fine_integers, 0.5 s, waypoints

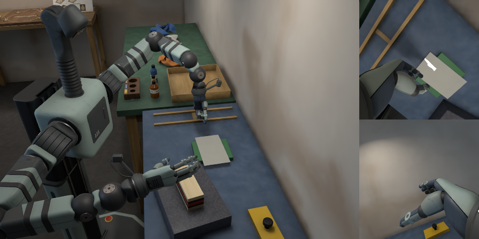R 504 -241 314, 36 92 -13, 87 -28 42, 81, tips 13 -10 103, 18 89 104, 3 90 105, -11 90 102. L 499 230 124, 32 -75 -58, 20 -54 82, 11, tips 13 -23 104, 13 -55 105, 5 -37 62, -8 -34 56. Base. Camera 663 -839 874, -21 80 -57, 97 23 -3
50391,-24108,31407,-14085,-14934,-16684,8060,1252,-1034,10329,1776,8898,10428,330,8962,10528,-1056,8989,10218,49875,22951,12354,21584,4117,2409,1071,1264,-2267,10443,1264,-5542,10544,475,-3654,6211,-845,-3380,5566,0,0,0

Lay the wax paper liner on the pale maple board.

50373,-24053,31423,-14092,-14946,-16676,8060,1251,-1032,10330,1776,8897,10428,329,8961,10529,-1056,8988,10219,49370,26027,5937,21474,4512,2220,1073,1286,-2341,10460,1233,-5582,10547,451,-3652,6203,-843,-3381,5577,-3,-9,3
